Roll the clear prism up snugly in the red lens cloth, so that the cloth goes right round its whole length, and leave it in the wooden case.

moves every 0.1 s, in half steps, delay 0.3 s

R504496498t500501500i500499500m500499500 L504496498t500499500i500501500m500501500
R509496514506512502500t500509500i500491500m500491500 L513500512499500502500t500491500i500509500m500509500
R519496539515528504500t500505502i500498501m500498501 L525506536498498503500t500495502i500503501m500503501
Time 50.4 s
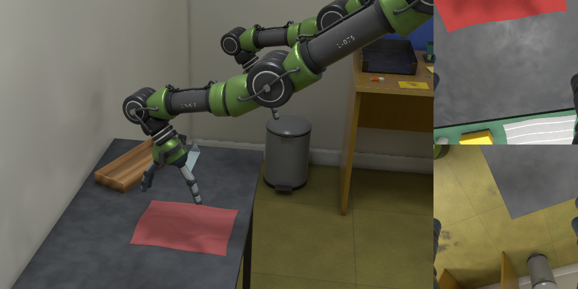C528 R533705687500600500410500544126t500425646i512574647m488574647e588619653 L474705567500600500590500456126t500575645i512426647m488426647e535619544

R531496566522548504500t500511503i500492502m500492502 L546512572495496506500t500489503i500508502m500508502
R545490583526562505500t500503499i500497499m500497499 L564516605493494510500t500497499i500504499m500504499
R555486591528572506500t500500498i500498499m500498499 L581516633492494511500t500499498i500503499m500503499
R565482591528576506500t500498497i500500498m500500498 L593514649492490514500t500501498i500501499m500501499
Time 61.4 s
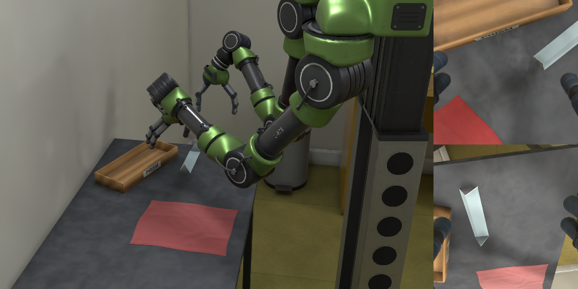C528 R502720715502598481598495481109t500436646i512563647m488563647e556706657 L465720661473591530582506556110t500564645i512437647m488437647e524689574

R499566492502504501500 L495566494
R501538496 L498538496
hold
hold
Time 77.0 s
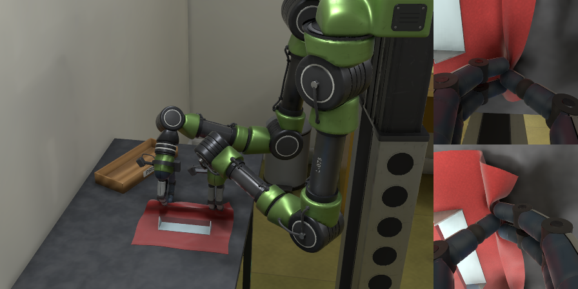C528 R466744618500600500520500598000t500486644i512498645m488499644e553707644 L504744611500600500520500598000t500503642i512495644m488495644e562707535

Lt500494498
hold
Li500505498
Lt500494497i500506498
Lm500506498
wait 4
R498486483504500498500 L498486483506500499500
R495474466510500497500 L495472466510500497500
R492464447515500496500 L492466447515500496500
R491466436520500497500 L491468436518500496500
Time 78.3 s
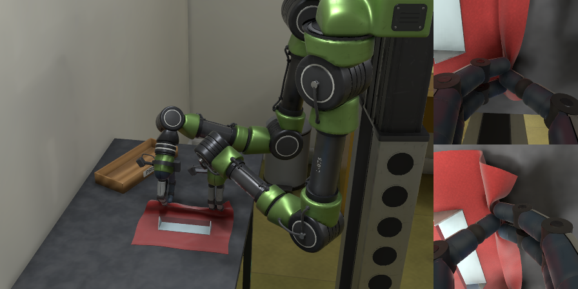C528 R466744618500600500520500598000t500486643i512498645m488499644e553707644 L504744610500600500520500598000t500502642i512495645m488496645e562707535

R488476429522500497500 L488478429522500497500t500494497
R486488425525500496500 L486490425525500496500
R488502426525500496500 L487504428526500495500
R489514432524500495500 L487514433524500495500
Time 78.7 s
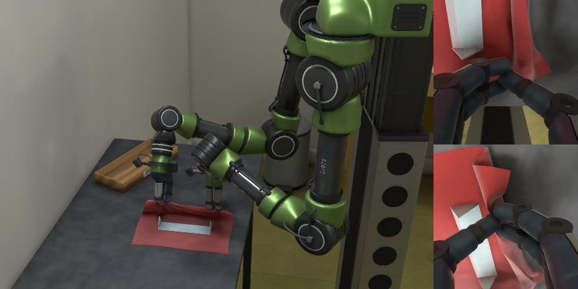C528 R464739610502600509520490598000t500486643i512498645m488499644e546706640 L502739602502600509520490598000t500502642i512496645m488496645e567707532

R492526447521500496500 L491526446521500496500
R494532461518500496500 L494534461518500496500
R496536475517500498500 L496540475515500496500t500499500i500502499m500502499
R498534483514500498500 L498536483512500497500t500503502i500499501m500499501
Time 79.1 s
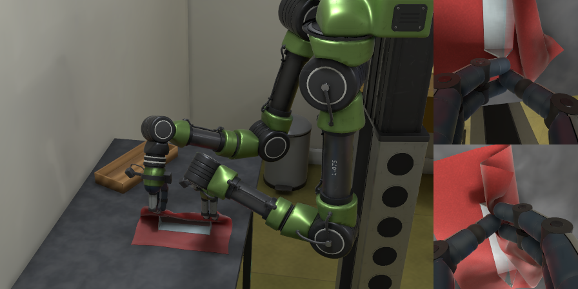C528 R462740598505597524519476595000t500487643i512498645m488499644e538703634 L500740590505597524519475595000t500502642i512495645m488496645e573707531

R500526490 L500526490508500499500
Lt500501501
L501504498i500501500
Lm500501500
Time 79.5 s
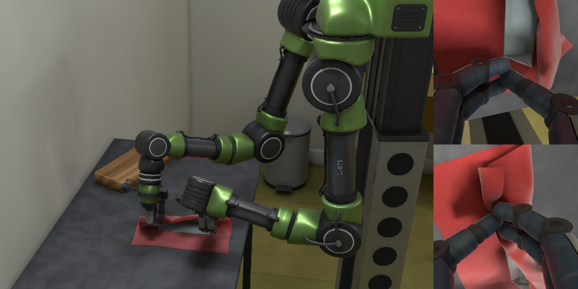C528 R461746594507594533519466592000t500487643i512498645m488499644e536702630 L499746586507594533519466592000t500504644i512495646m488495646e575706531

Lt500499500
hold
hold
R502488504497500500500 L504484505496500502500t500501500i500499500m500499500
R503470512490500503500 L505462514490500503500t500508501i500494500m500494500
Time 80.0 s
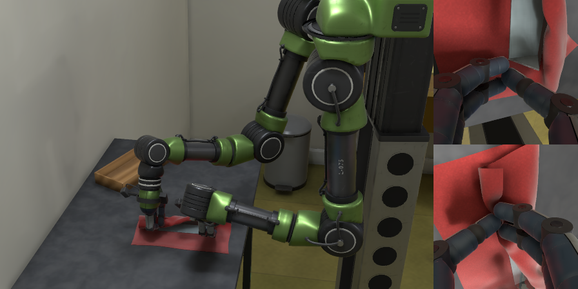C528 R461747594507594534518465592000t500487643i512498645m488499644e536702630 L499747586507594534519465592000t500504644i512494646m488494646e575706531

R506458529482500504500 L508446529482500504500t500515501i500488500m500488500
R508456546476500505500 L511440546476500505500t500515501i500487500m500487500
R513466562472500504500 L514450565472500507500
R517478578471500506500 L517464580471500506500t500505500
R519494582471500506500 L520480587471500506500
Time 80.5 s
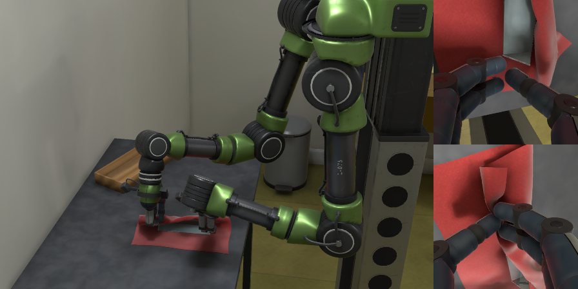C528 R461742596505596528519472594000t500487643i512498645m488499644e538703634 L499741588506596528519472594009t500514645i512487646m488487646e573707531

R517510580474500505500 L521494588475500504500
R516522572479500504500 L520504587479500504500
R515532566483500502500 L518510583485500504500
R513538557488500503500 L516514569489500504500
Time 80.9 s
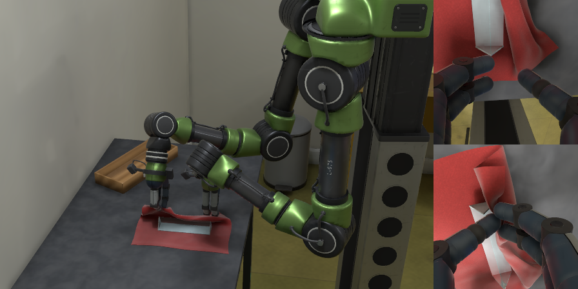C528 R463739608502599511519489597000t500487643i512498645m488499644e547706641 L502736601502599511520489597023t500521645i512480646m488480646e565707533

R511540548 L513516552493500502500
R510540537 L511516536
R508538529 L508514523
R507528520500500500500 L505512514
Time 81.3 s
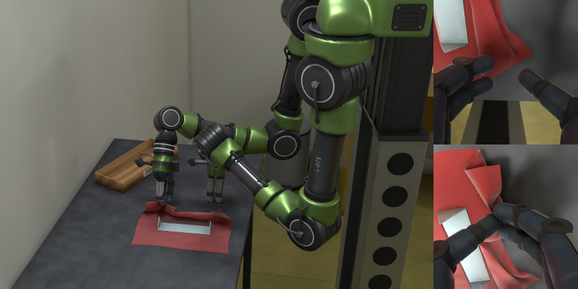C528 R465745619500600501519499598000t500487643i512498645m488499644e553707644 L504738614500600501520499598024t500521645i512480646m488480646e559707538

R504516511
hold
hold
hold
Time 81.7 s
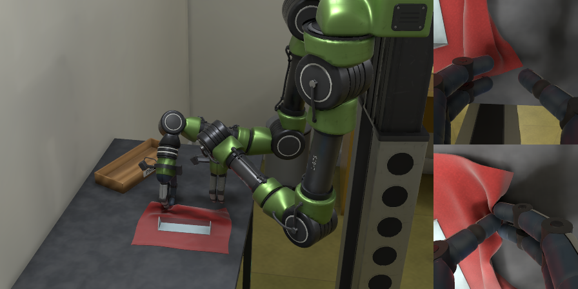C528 R467751624500600500519500598000t500487643i512498645m488499644e555707644 L505740618500600500520500598024t500521645i512480646m488480646e558707539

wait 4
L501498498
hold
hold
L502502497
L505516494
L509532492
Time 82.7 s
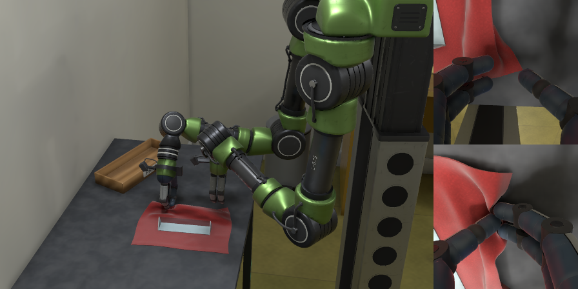C528 R467751624500600500519500598000t500487643i512498645m488499644e555707644 L505740618500600500520500598024t500521645i512480646m488480646e558707539

L510544490
L512546491499498502500
L508538493
L505530496
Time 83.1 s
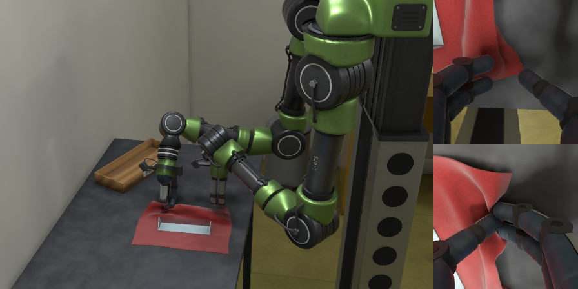C528 R467751624500600500519500598000t500487643i512498645m488499644e555707644 L506745617500600500520500598024t500521645i512480646m488480646e560707538

L504522498500500500500
L503520500
hold
hold
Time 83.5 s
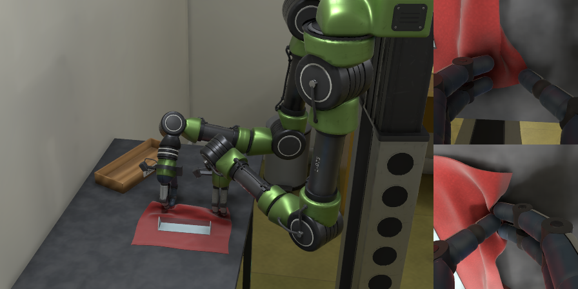C528 R467751624500600500519500598000t500487643i512498645m488499644e555707644 L507750616500600499519501598024t500521645i512480646m488480646e561707536

hold
L501506496t500497501i500503501m500503501
L500506493i500504501m500504501
Lt500496500i500504500
L500508490t500495500i500505500m500505500
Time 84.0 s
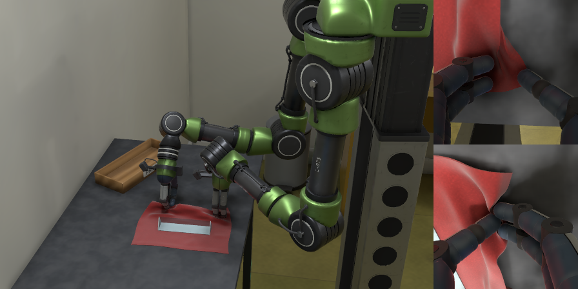C528 R467751624500600500519500598000t500487643i512498645m488499644e555707644 L507751616500600500520500598022t500520645i512481646m488481646e561707536

L500508490t500495500i500505500m500505500
L500508490i500505500m500505500
L502508491t500496500i500505500m500505500
L502508491t500496500i500505500m500505500
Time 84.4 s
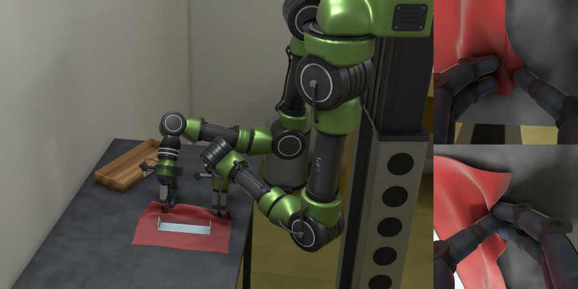C528 R467751624500600500519500598000t500487643i512498645m488499644e555707644 L507751615500600500519500598011t500514645i512486646m488486646e562707536

L502508491i500504500m500504500
R502498501 L502508491t500497501i500504501m500504501
Lt500497501i500504501m500504501
R501496498 L503506492t500497501i500504501m500504501
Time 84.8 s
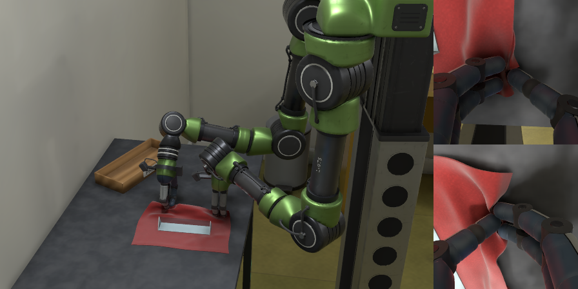C528 R467751624500600500519500598000t500487643i512498645m488499644e555707644 L506751614500600500519500598000t500509644i512492646m488492646e562707535

R498486489 L504494488t500501500i500506500m500505500
R497472478 L505478484t500496499i500503499m500503499
R494462471 L504466481t500490496i500507496m500507496
R496460469 L503458482t500485493i500510494m500510494
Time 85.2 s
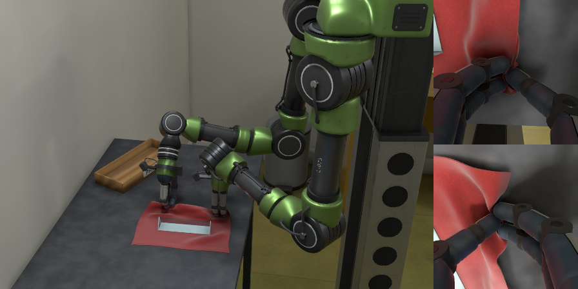C528 R467751624500600500520500598000t500487643i512498645m488499644e555707644 L506751613500600500520500598000t500509646i512495648m488495648e562707535

R500472477 L504468488t500485493m500511495
Li500511495m500511495
hold
hold
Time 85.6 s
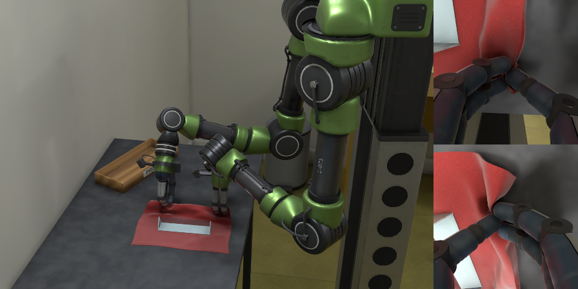C528 R466745619500600500520500598000t500487643i512498645m488499644e553707644 L507745610500600500520500598000t500508646i512496647m488496647e563707534

L501500498
hold
hold
hold
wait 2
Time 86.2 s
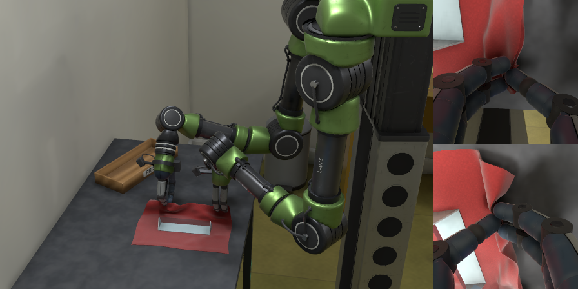C528 R466744619500600500519500598000t500487643i512498645m488499644e553707644 L507745610500600499520501598000t500508646i512496647m488496647e563707534

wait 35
R498486483506498499500 L504486485506498499500
R492472467510496497500 L506474469511496498500
R487464448515494496500 L504466451517494498500
R486466435520494497500 L504470438520494497500
R487478428522496497500 L500480430522494497500
R489490424525498496500 L498492429524496495500
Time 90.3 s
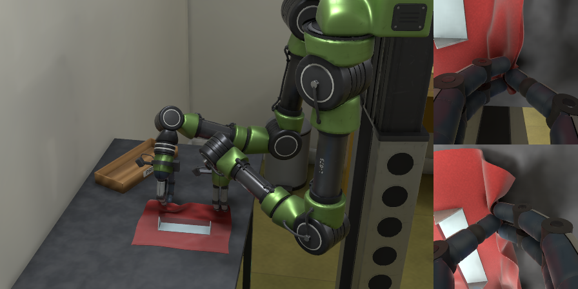C528 R465742616501600503518497598000t500487643i512498645m488499644e549706642 L507742607500600503518497598000t500508646i512496647m488496647e567707531

R489502427525498496500 L497504430525498496500
R491512431525498496500 L495512436525500496500
R492524447522500497500 L495524449522500497500
R495532459518500499500 L497532460518500499500
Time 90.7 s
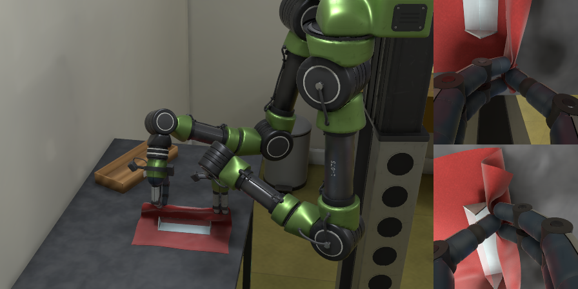C528 R462739604503599517516483597000t500487643i512498645m488499644e541704637 L507739596503599517515483597000t500508646i512496647m488496647e576706527

R498536473514500498500 L498534473514500498500
R499534482511500498500 L500534480511500498500
R500524490 L500522487
R501512496504500501500
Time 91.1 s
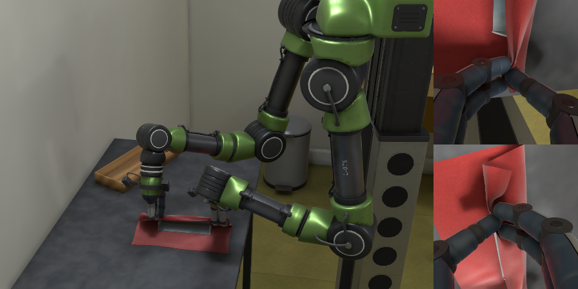C528 R461743595505595530515470594000t500487643i512498645m488499644e536703632 L506743588504595530515470594000t500508646i512496647m488496647e583705528

hold
L502500501500500500500
L502500501
hold
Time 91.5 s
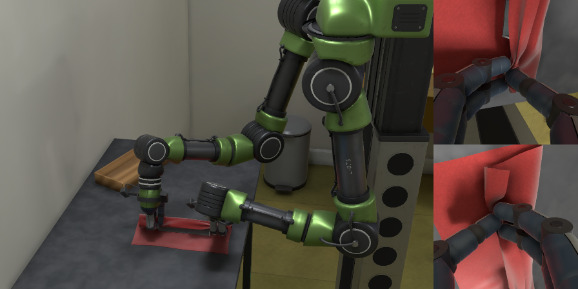C528 R461747594506594534515466593000t500487643i512498645m488499644e536702630 L505747586505594533514466593000t500508646i512496647m488496647e584705529

R501496496t500506498i500496498m500498499 L501496496t500488494i500509496m500509496
R500490490t500498500i500509501m500509501 L500490490t500498497i500499498m500499498
R499478484t500490502i500523502m500518502 L501478486t500509499i500488499m500488499
R498462486t500486502i500527502m500524502 L500462487t500513500i500484500m500485500
R506450492i500522501m500520501 L505448484498500506500t500513501i500485501m500485501
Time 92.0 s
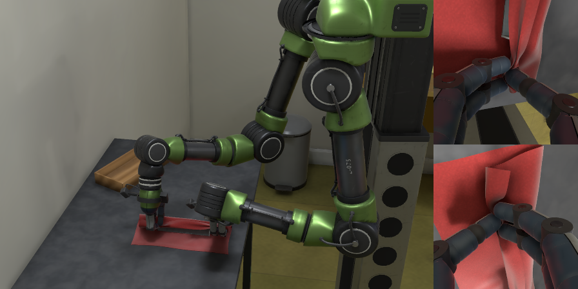C528 R461747593505594534515466593000t500487643i512498645m488499645e535702630 L505747586505594533514466593000t500508646i512496647m488496647e584705529

R519446502503500500500i500512500 L513444472493498512500t500507501i500492501m500492501
R534456508507500498500m500506500 L525454459488496523500
R546478512511500498500 L535474443483494532500
R554496515511500498500 L539490434481494538500
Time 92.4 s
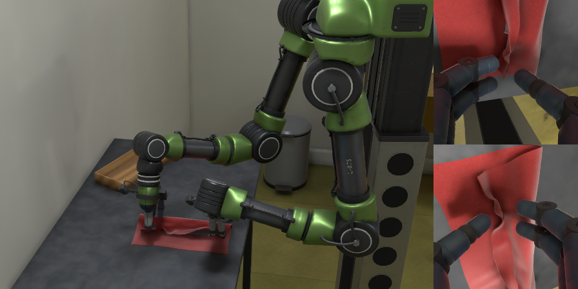C528 R460740591505594534515466593031t500474645i512523647m488522646e534701629 L505740583503594533515467593022t500520645i512481647m488481647e585704529

R556506515511500498500 L541500428480494540500
R555510516512500497500 L541502428479494542500
R555510516512500497500 L541504428477494540500
R554510515512500497500 L541504431479494539500
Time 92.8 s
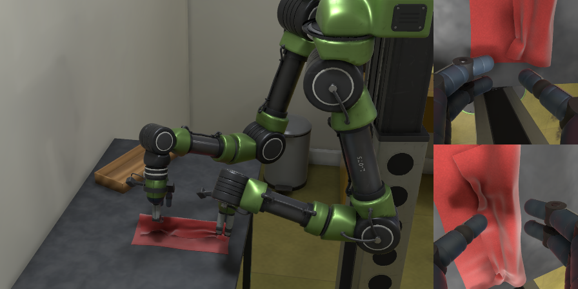C528 R468737593506592539514461591036t500473645i512526647m488525646e539703630 L510736573485596524517478596024t500521646i512480647m488480647e602698528

R549508511511500498500 L537504437481494536500
R537508510508500499500 L529504452486494529500
hold
hold
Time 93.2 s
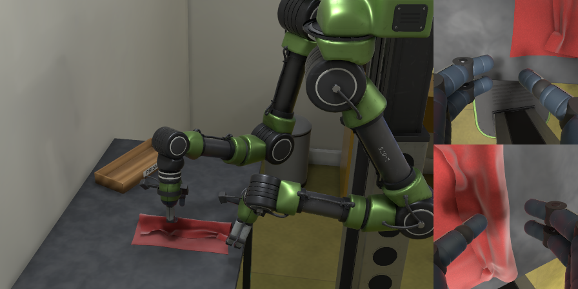C528 R477738596507589545514454588036t500473645i512526647m488526646e545705632 L516737561463592513517493598024t500521646i512480647m488480647e622686530

R502500501
hold
hold
hold
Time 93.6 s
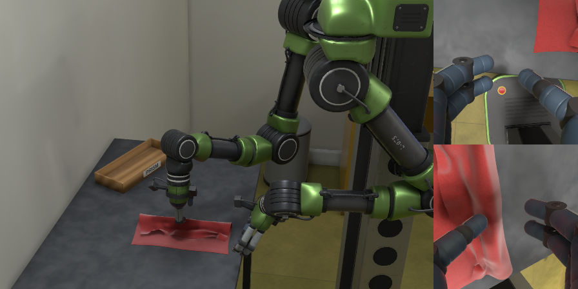C528 R480739597507588548513452587036t500473645i512526647m488526646e546705633 L519737556453588507515500599024t500521646i512480647m488480647e628681534

hold
L502498501
hold
hold
R501514498500504500500t500508500i500492500m500492500 L500500503
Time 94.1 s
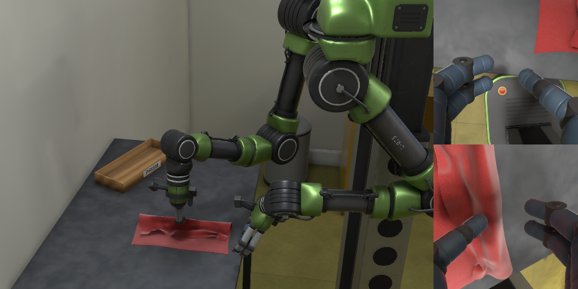C528 R480739597508588548513452587036t500473645i512526647m488526646e546705633 L519737556453588507515500599024t500521646i512480647m488480647e628681533

R501528496500506500500t500502500i500499500m500499500
R501540496502506501500t500505499i500496499m500496499 L502500501
R498540496502506501500t500505500i500495500m500495500
R500536497t500504500i500495500m500496500
R500530497t500504501m500496501
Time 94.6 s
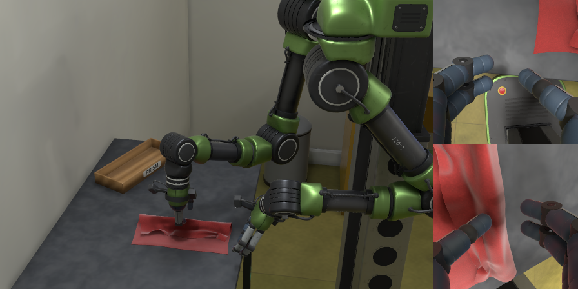C528 R480743596509587548516451586029t500477645i512523646m488522646e546705633 L519737556453588507515500599024t500521646i512480647m488480647e628681533

R500520493511500498500t500504500i500495500m500496500
R498512486526500495500t500501500i500499500m500499500
R497510480538500493500t500505498i500494498m500493498
R497508478542500491500t500509496i500488496m500488496
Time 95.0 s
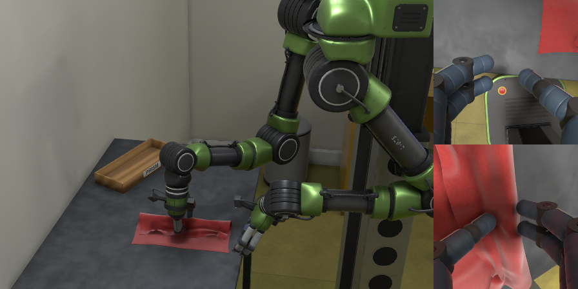C528 R480748595510587549517450585018t500484645i512519647m488519647e546705633 L519737556453588507515500599024t500521646i512480647m488480647e628681533

R496506475544500491500t500510496i500486495m500485495
R498504476544500491500
R498502476544500491500i500486496
R497500478540500493500
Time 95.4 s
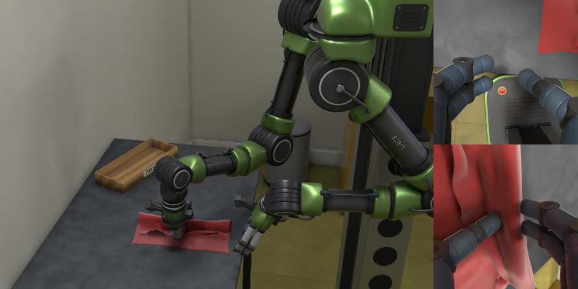C528 R479748592513573567514431571016t500487643i512521647m488521647e539702624 L519737556453588507515500599024t500521646i512480647m488480647e628681533

R496500475529498494500
R496502472512498497500m500487496
R494502471497500500500
R493504472483500502500
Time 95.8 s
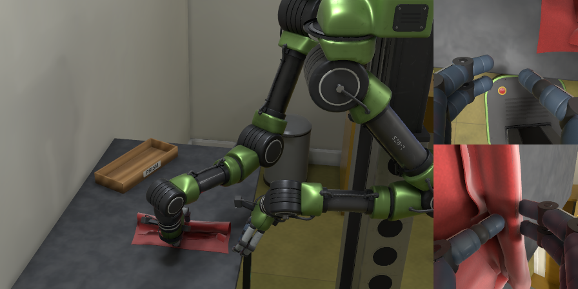C528 R479748589516554583511416553011t500491642i512519647m488519647e532696613 L519737556453588507515500599024t500521646i512480647m488480647e628681533

R495504474474500505500t500502500i500493498m500493498
R495500474468500506500t500500501i500495499m500495499
R498486483465500507500t500501501i500494499m500495499
R499470492468500506500t500493503i500502502m500503502
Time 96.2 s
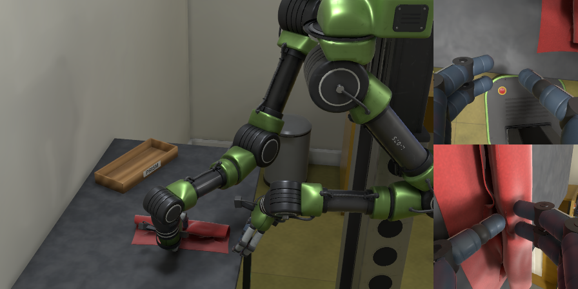C528 R478748583516558580511419557007t500491642i512515646m488515646e530695611 L519737556453588507515500599024t500521646i512480647m488480647e628681533

R501470498476500505500
hold
hold
hold
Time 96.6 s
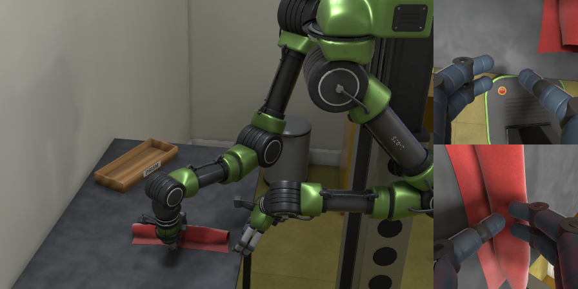C528 R477745580513572568514431571008t500487645i512513646m488513646e533698615 L519737556453588507515500599024t500521646i512480647m488480647e628681533

R500500500
hold
hold
hold
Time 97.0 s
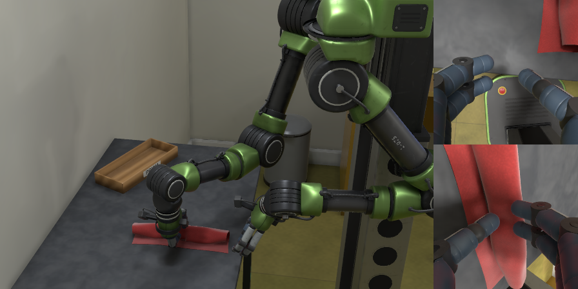C528 R477744580513573567514432572012t500485645i512514647m488514647e534698616 L519737556453588507515500599024t500521646i512480647m488480647e628681533

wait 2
R505488514486500502500t500491500i500509500m500509500
R508476529472500504500t500488500i500512500m500512500
R510468540462500507500
R509468542462500507500
R506478529474500505500
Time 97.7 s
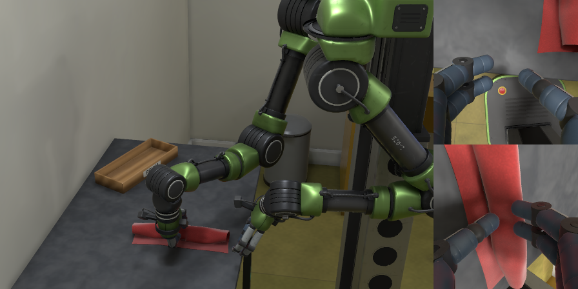C528 R477744581513576564515435574019t500481645i512517647m488518647e535699619 L519737556453588507515500599024t500521646i512480647m488480647e628681533

hold
R502496504
hold
hold
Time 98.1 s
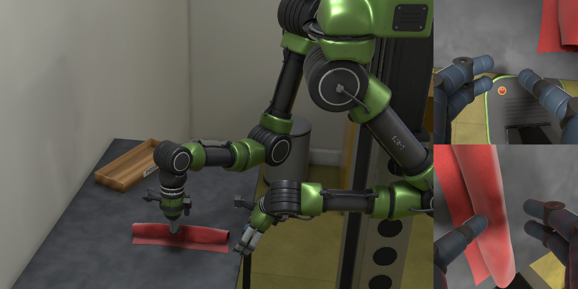C528 R478739586510587548517451586035t500473645i512525647m488526647e541703627 L519737556453588507515500599024t500521646i512480647m488480647e628681533

hold
R502514501502498501500t500508500i500491500m500492500
R502530501500494503500t500502500i500498500m500499500
R502540501t500505499i500495499m500496499
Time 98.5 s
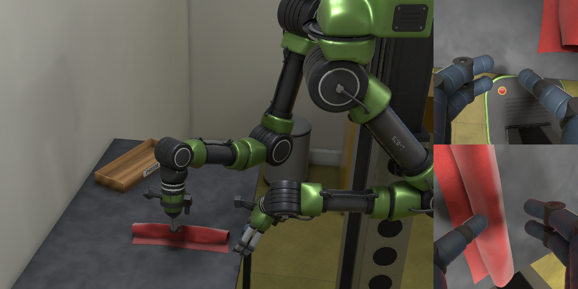C528 R478739586510587548517451586035t500473645i512526647m488526647e541703627 L519737556453588507515500599024t500521646i512480647m488480647e628681533

R502542501500494500500t500504500i500494500m500495500
R502536501500496500500i500495500m500495500
R502530501503496500500i500495500
R502520494514498498500t500504501i500497500m500495500
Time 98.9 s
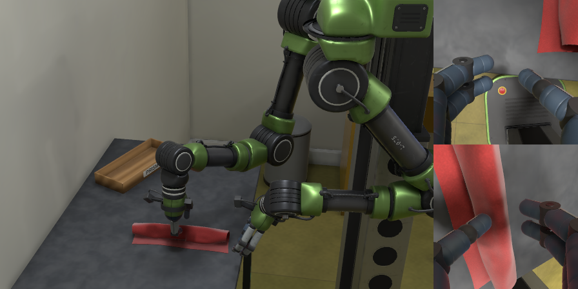C528 R478744586508587548515451586027t500478645i512521646m488522646e542703628 L519737556453588507515500599024t500521646i512480647m488480647e628681533

R500514487525500496500t500501499i500497499m500498499
R499512482536500495500t500506498i500492498m500494498
R498510479542500494500t500510496i500487496m500488496
R497508478545500493500i500485495m500486496
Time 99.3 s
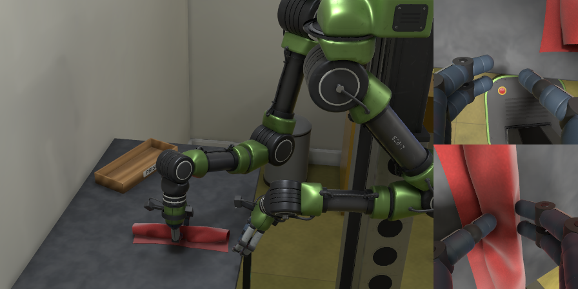C528 R478748586507585552513448584018t500483645i512518647m488519647e541703626 L519737556453588507515500599024t500521646i512480647m488480647e628681533

R498506476545500493500t500509497
R498504476543500492500
R497502478540500493500t500504498m500487496
R498502476528500496500t500503499i500486496
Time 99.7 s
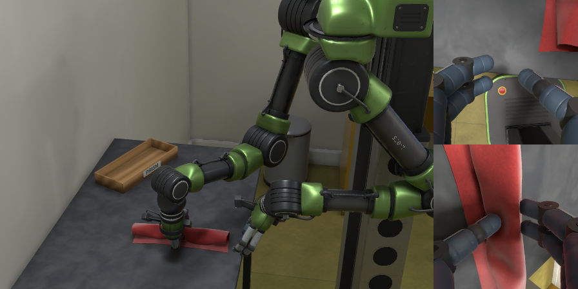C528 R478748583510570571511429569015t500488643i512521648m488521647e534697615 L519737556453588507515500599024t500521646i512480647m488480647e628681533

R498502473t500501500i500488497m500490497
R498504473497500500500i500490497m500492498
R496504472483500502500t500498501i500494498m500495499
R496504472472500504500
